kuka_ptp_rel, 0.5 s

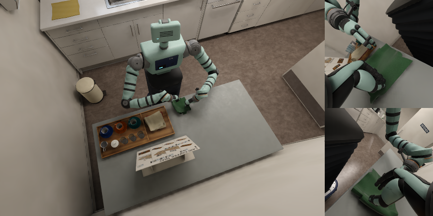R joints 54 43 -59 124 89 -74 14, 329 -9 906, 0 1 -100, 0 100 1, 25, tips 13 20 104, 18 58 105, 3 58 105. L joints 32 41 -34 113 99 -90 -10, 382 101 857, -1 0 -100, 0 100 0, 0, tips 12 -35 104, 18 -42 105, 4 -41 105. Torso joints 261. Base. Camera 838 -266 2066, -38 11 -92, 32 95 -2

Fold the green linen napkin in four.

R: GRIP(24.7)
L: PTP_REL {A1 -0.36, A2 -0.30, A3 -0.16, A4 -0.40, A5 -0.53, A6 0.33, A7 -0.60}
L: SET_thumb({thumb_x 2.5, thumb_y -18.0, thumb_z -8.6})
L: SET_index({index_x -2.5, index_y 14.1, index_z -6.9})
L: SET_middle({middle_x 0.9, middle_y 6.5, middle_z -2.8})
